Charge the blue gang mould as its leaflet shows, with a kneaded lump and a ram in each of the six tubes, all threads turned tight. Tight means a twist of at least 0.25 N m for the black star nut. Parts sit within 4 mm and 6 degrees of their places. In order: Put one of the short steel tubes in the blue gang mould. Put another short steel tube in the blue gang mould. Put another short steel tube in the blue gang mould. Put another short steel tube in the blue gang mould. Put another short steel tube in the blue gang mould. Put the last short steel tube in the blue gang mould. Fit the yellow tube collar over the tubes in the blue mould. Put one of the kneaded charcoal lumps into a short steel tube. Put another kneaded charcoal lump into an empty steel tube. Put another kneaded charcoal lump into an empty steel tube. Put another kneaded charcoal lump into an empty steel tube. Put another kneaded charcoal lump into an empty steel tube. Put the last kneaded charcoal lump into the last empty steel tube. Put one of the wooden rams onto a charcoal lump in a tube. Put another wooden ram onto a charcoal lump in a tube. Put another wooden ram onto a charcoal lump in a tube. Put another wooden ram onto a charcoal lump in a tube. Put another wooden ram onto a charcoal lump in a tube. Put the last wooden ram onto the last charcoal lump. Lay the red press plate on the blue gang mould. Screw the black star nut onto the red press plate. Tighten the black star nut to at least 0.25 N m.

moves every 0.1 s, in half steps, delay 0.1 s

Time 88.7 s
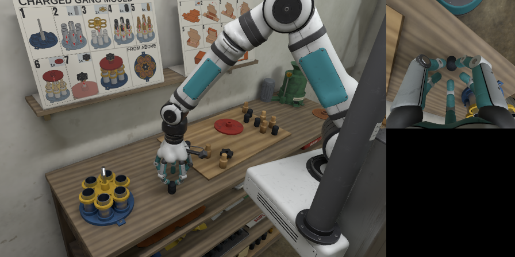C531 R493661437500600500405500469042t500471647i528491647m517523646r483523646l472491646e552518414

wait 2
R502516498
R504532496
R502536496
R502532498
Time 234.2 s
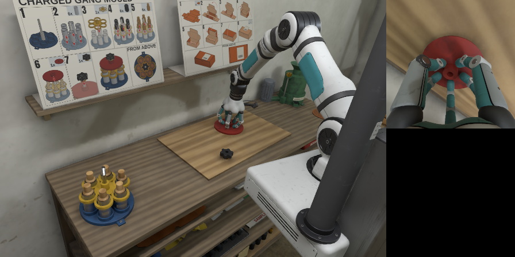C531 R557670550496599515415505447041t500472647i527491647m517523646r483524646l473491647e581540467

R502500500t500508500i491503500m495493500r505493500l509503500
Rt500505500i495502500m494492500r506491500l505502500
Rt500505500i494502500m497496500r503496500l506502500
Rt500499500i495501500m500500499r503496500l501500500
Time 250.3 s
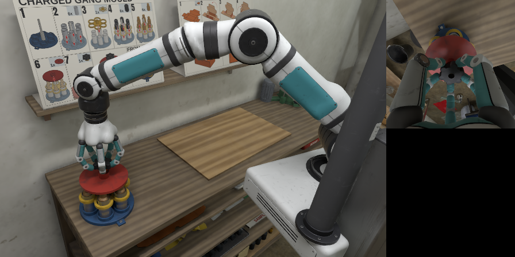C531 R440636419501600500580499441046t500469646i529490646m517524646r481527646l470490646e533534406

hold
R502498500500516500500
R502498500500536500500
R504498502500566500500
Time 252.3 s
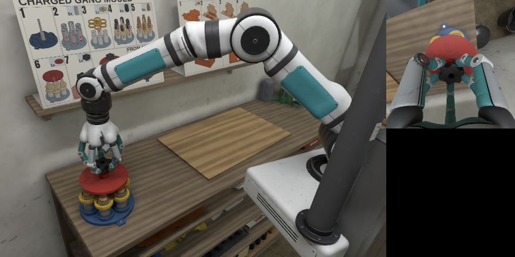C531 R441636419500600500425500567046t500469646i529490646m518523646r481526646l470490646e534533406

R502498498500602502500
R500498498500602500500
R500498500500604500500
R500498500500606500500
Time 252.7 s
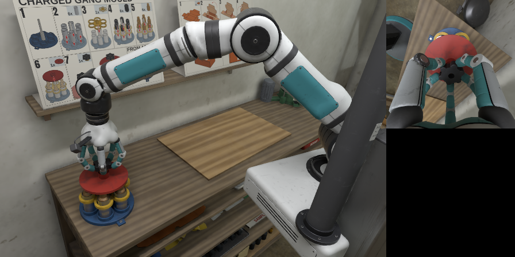C531 R441636419500600500482500598046t500469646i529490646m517523646r480526646l470490646e534533405

R500498500500606500500
R500498500500608500500
R500498500502608502500
R500498500502606502500i490498497m492497498l515506494
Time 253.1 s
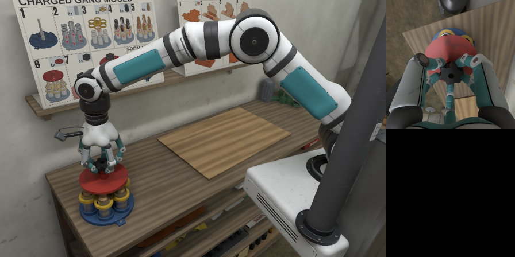C531 R441636418500600500558500581046t500469646i529490646m517523646r480526646l470489646e534533405

R500498500500606500500
R500498502500608500500
R502498502500588500500
R502498500500546500500
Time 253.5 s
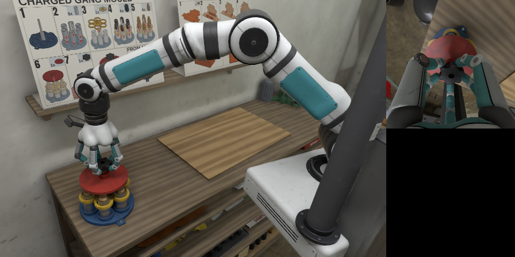C531 R440636419501600500599499517046t500469646i529490646m517524646r480526646l470490646e534534405

hold
R502498500
hold
Rt500507498i494499499m496498499r504492497l509503497
Rt500501500i499500500m499500500r500499500l501500500
R502496500t500499500i501500500m500501500r500501500l499500500
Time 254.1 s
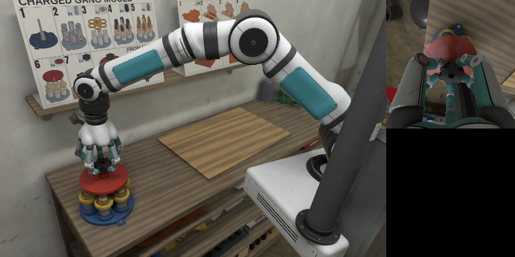C531 R440636419501600500600499505048t500468646i530491646m518524647r479528647l468490647e534534406

Rm500501500
Rt500499500i501499500m501501500r500500499
Rt500499500i501499500l499500500
R504498500500492500500t500496500i505497500m503504500r497503500l496498500
R504498500500474500500t500492500i508497500m506509500r495506500l492497500
R504498500500448502500r496506500
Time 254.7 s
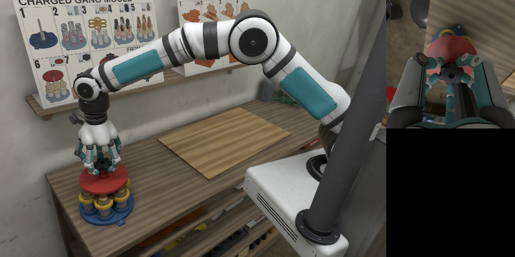C531 R440636419501600500600499510054t500465646i533489646m519527647r478529646l466489647e534534406

R504498500500422502500r498503500l496499500
R504498500500404500500t500498500m502502500r500501500
R504498500500398500500
R504496500500398500500
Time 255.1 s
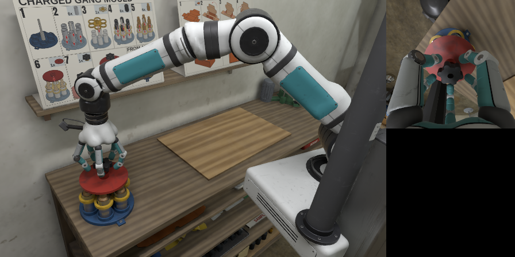C531 R440636419500600500576500565067t500459646i539487646m524533647r475534646l460487647e534533406

R504496500500396500500
R504498500500394500500
R502498500498394500500
R502498500500394500500
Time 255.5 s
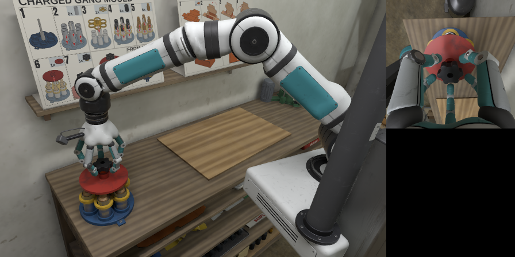C531 R441636419500600500518500598067t500459646i539487646m524533647r475534646l460487647e534533406

R504498498500394500500
R504496498500394500500
R502496500500394500500
R502498500500392500500
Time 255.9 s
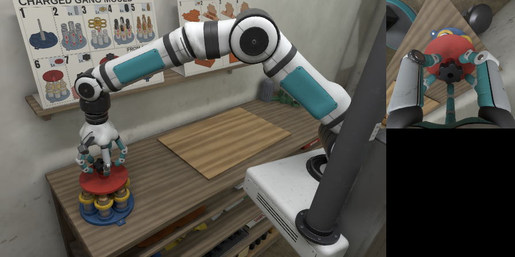C531 R440636419500600500435500576067t500459646i539487646m524533647r475534646l460487647e534533406

R504498498500392500500
R504498498500394500500
R502498500500394500500
R502498500500392500500
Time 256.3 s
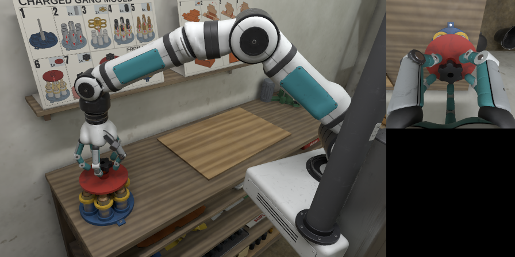C531 R441636419500600500400500506067t500459646i539487646m524533647r475534646l460487647e534533406

R504498500500392500500
R504496498500394500500
R504496498500394500500
R502498498500394502500
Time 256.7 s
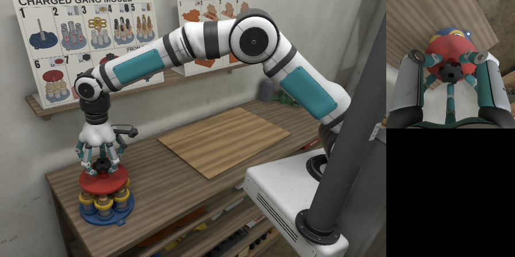C531 R440636419501600500426500433067t500459646i539487646m524533647r475534646l460487647e534533406

R502498500500394502500
R504498500500394500500
R504498500500392500500
R502498500500392500500
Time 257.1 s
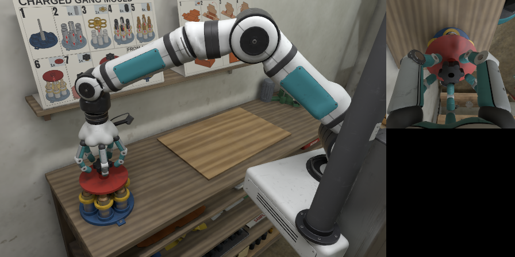C531 R441636419500600500496500400067t500459646i539487646m524533647r475534646l460487647e534533406

R502496500500394500500
R504498498500394500500
R504498498500394502500
R504498500500394502500
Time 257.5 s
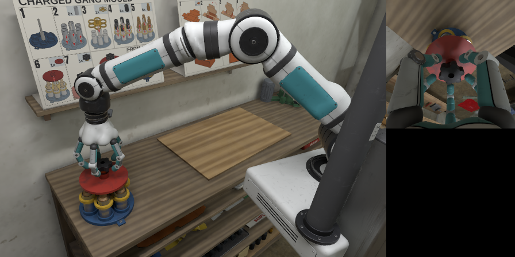C531 R440636419500600500569500428067t500459646i539487646m524533647r475534646l460487647e534533406

R504496500500420500500
R502498500500464500500
R502498498
R504498498500500500500
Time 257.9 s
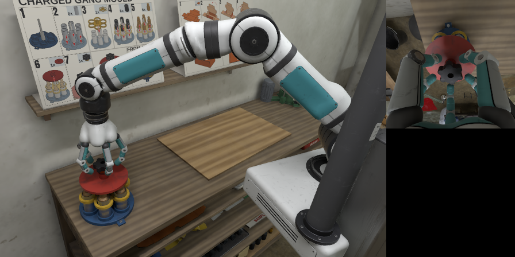C531 R440636419500600500594500466067t500459646i539487646m524533647r475534646l460487647e534533406

Rm499500500
Rt500503500i497501500m497497500r502498500l504501500
R502498500t500507500i494502500m495494500r504495500l507502500
R502500500500510502500t500510500i491503500m494491500r506492500l510503500
R504500500500524500500t500511500i489504500m493490500r507491500l511504500
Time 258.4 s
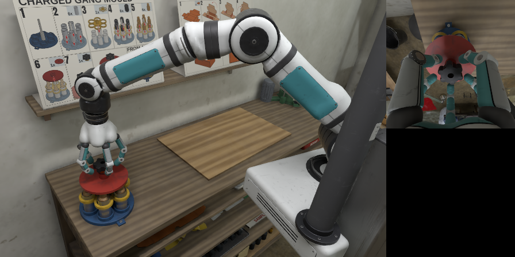C531 R440636419500600500594500465059t500463646i536488646m521530647r477531646l464488647e534533406

R504498500500550500500t500511500i489504500m500499500r507491500l511504500
R502498498500580500500t500505500i497501500r499501500l505502500
R502498498500598500500t500502499i497501499m495495498r502497499l502501499
R502500498500604500500t500506497i490503495m489487495r506490495l507502496
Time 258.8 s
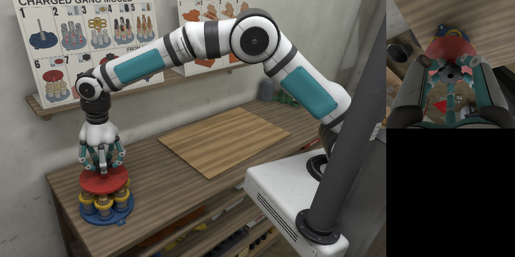C531 R441636419500600500575500434050t500471648i530490648m522528648r480528648l473491647e534533406

R502498498500604500500t500511495i482506492m485481491r511484492l513504493
R502498498500602500500t500513494i480507490m484480489r513482491l516505492
R500498498500602500500r513485492
R500498500500604502500i481508491m486482490l514506493
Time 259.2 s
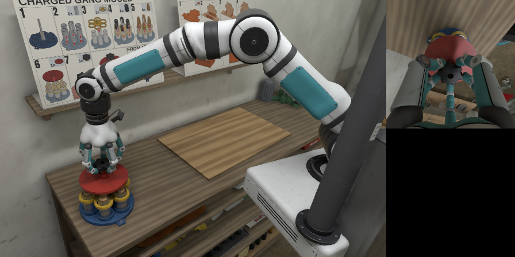C531 R441636419500600500509500400046t500471647i530490647m520526647r480525646l474491646e534533406

R500496500502606502500
R500496500500608500500r514487492
R500498500500608500500
R500496500500608502500
